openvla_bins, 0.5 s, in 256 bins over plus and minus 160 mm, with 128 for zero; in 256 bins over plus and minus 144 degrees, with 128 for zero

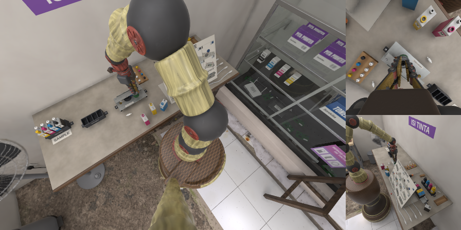R -248 -156 814, 1 39 92, -18 90 -38, 10. Base. Camera 1653, -1 -39 -92

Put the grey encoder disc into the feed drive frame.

128 133 141 128 128 128 1 128 128 128
